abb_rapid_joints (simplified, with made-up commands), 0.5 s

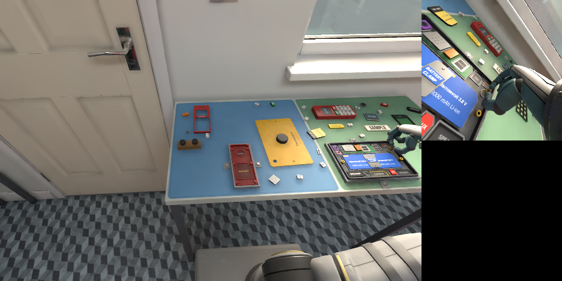R joints 90 62 68 55 -28 63 -48, 410 -450 822, 0 0 -100, 100 0 0, 3, tips 16 26 91, 15 48 92, 6 37 57. Torso joints 355. Base. Head -3 48. Camera 18 153 1326, 67 -4 -74, -5 -100 0
MoveAbsJ [90.4,61.8,67.8,54.6,-28.1,63.3,-47.7], v10, fine, tool0;
g_MoveTo 3.4;
Set_thumb [15.6,26.5,90.8];
Set_index [15.4,47.8,92.0];
Set_middle [5.6,37.1,57.0];
Set_torso [355.2];
Set_base [0.0,0.0,0.0];
Set_head [-3.0,48.0];

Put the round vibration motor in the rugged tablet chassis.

MoveAbsJ [91.0,61.9,67.4,56.7,-28.4,61.1,-47.7], v20, fine, tool0;
g_MoveTo 0.0;
Set_thumb [15.9,29.6,89.7];
Set_index [15.9,45.0,90.4];
Set_middle [5.6,36.5,56.3];
Set_base [0.0,0.1,0.0];
Set_head [-3.2,48.1];
